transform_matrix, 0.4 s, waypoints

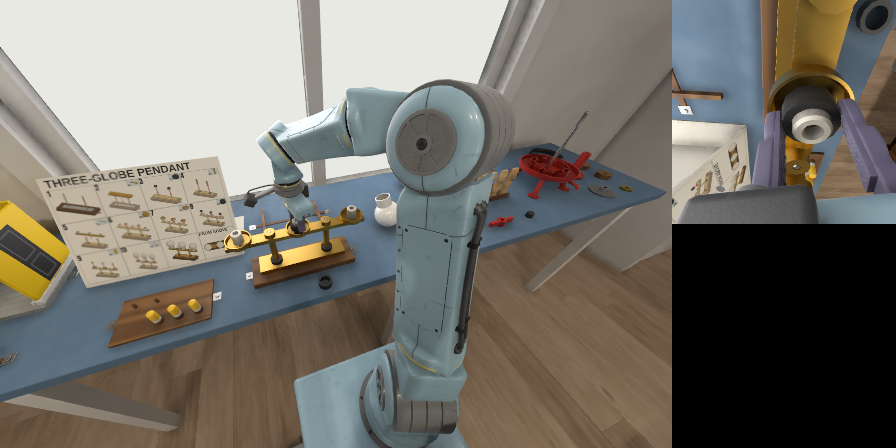R 473 123 1031, 0 1 -100, -96 -28 -1, 37. Base. Camera 18 159 1429, 69 -23 -69, -32 -95 0
matrix: 0.280 -0.960 0.005 0.473 -0.960 -0.280 0.006 0.123 -0.004 -0.006 -1.000 1.031; gripper: 0.037
base: 0.000 0.000 0.000

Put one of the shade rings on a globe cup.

matrix: -0.561 -0.828 0.008 0.469 -0.828 0.561 0.000 0.107 -0.004 -0.007 -1.000 1.030; gripper: 0.018
